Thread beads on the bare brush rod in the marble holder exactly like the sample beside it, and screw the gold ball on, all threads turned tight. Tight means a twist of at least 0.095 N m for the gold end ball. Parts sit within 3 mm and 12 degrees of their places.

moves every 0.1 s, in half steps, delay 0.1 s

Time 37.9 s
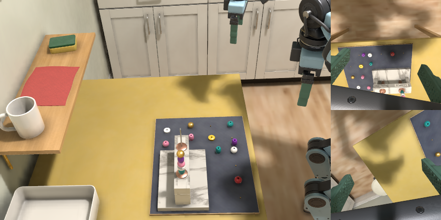C543 R551670525499600499470499404110e603633580 L578654429501600499470500405110e617624368

hold
B500500494
B500500479
B500500462
B500500449
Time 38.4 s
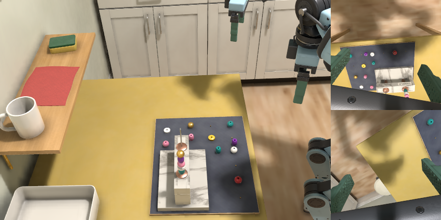C543 R554670532499600500465499406110e609633584 L575654435500600499464500407110e610624372

B500500446
B500500451
B500500464
B500500483
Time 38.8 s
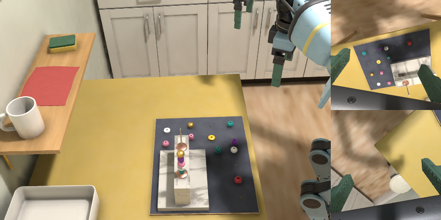C543 R562670549499600499451499413110e624633592 L568654449500600499451499413110e594624382

hold
hold
L490520501 B500500499
L478542502500500500486
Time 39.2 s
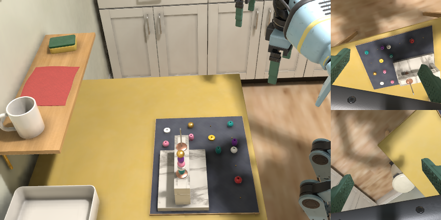C543 R562670549499600500451499413110e624633592 L567656450500600499451499413110e593625382

L466562502
L460576502502500500483
L456582501
L455584503500500500491
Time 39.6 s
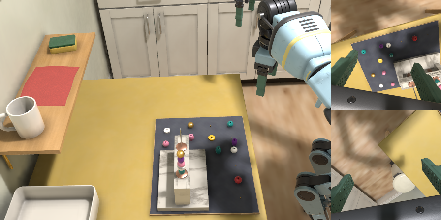C543 R562670549499600500451499413110e625633592 L559672451501600500450500413086e586632380

L455586503
L455586503500500502490
L455584503
L455584503500500500491
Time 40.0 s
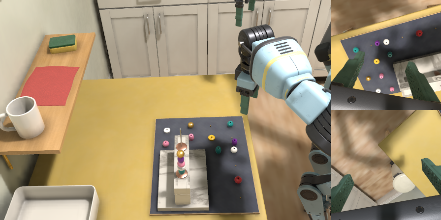C543 R562670549499600500451499413110e625633592 L549691452501600500450500413067e579638381

L455584503
L455584503502500502489
L455584503
L455584503500498502490
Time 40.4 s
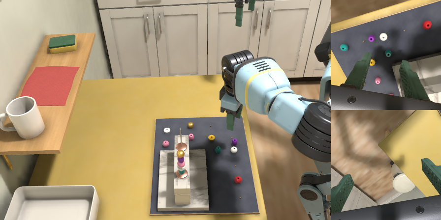C543 R562670549499600500451499413110e625633592 L540710452501600500450500413047e572643383

L457584504
L459580504
L470566503
L480550502
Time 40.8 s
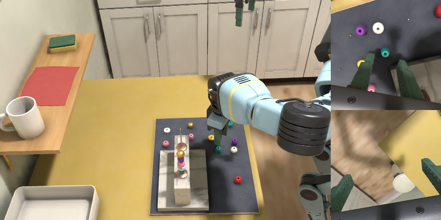C543 R562670549499600500451499413110e625633592 L532728453501600499451500413037e565644389

L490526501
hold
L500500500
hold
L500502500
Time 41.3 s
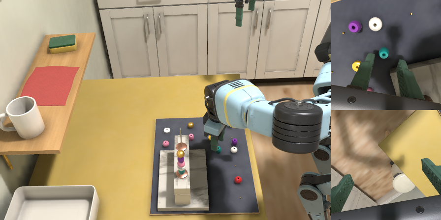C543 R562670549499600500451499413110e625633592 L531731453500600500451500413037e563645390

L504514502
L508526503
L506530503
L502530500
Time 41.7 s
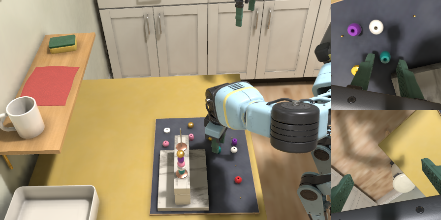C543 R562670549499600500451499413110e625633592 L532736453500600500451500413037e562646392

L500526500
L500520500
hold
hold
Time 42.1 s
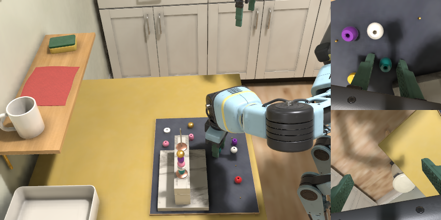C543 R562670549499600500451499413110e625633592 L532740453500600500451500413037e560647393

L500500500502500500463
hold
L500500500
hold
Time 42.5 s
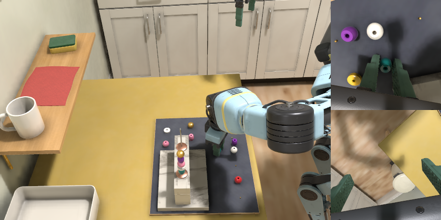C543 R562670549499600500451499413110e625633592 L532740453500600501451501413018e561648392

hold
hold
L500496500
L500474500
L500446500
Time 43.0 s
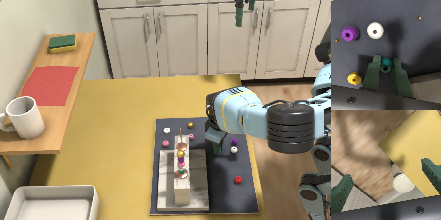C543 R562670549499600500451499413110e625633592 L532738453500600500451500413017e562647391

L500420500500498500500
L498406498498496500500
L491402493498496500500
L479404490500496498500
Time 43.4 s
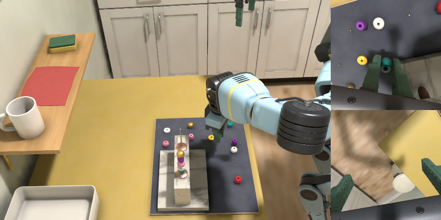C543 R562670549499600500451499413110e625633592 L531718453500600500453500412017e567642388

L462410482500496498500
L446418474500496500500
L435430471
L427438466498496500500
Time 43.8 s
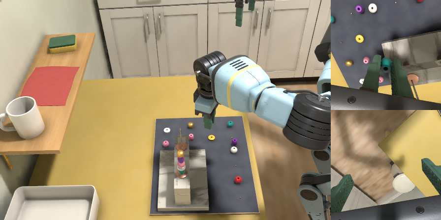C543 R562670549499600500451499413110e625633592 L519700447500600501455501411017e569638389

L423444464498494500500
L425448466500496502500
L436458473
L454470479
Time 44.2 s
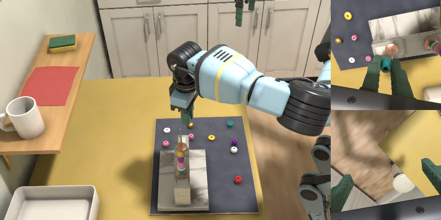C543 R562670549499600500451499413110e625633592 L504689440501600500458501409017e566634395

L475484489
L492496497
hold
hold
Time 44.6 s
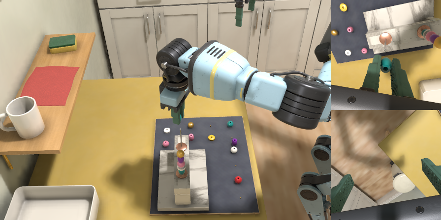C543 R562670549499600500451499413110e625633592 L500687438500600500458500409017e565633397

L504516500
L508532499
L506534499
L502528500
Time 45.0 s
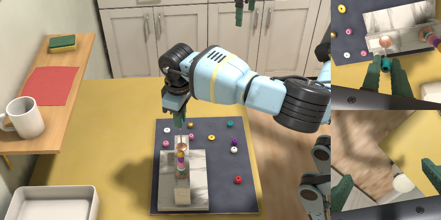C543 R562670549499600500451499413110e625633592 L502692438500600500458500409017e565635395

L502522500
L500518500
L500524500
L500534500
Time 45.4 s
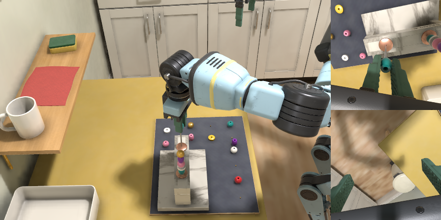C543 R562670549499600500451499413110e625633592 L502697438500600500458500409017e565637394

L500546500
L498552500
L498552500
L500550500
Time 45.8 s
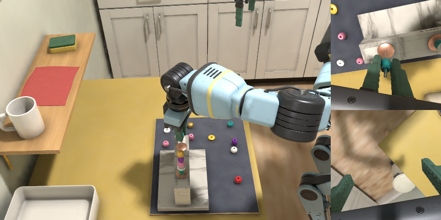C543 R562670549499600500451499413110e625633592 L502708438500600500458500409017e563641394

L500540500
L500528500
L500514500
hold
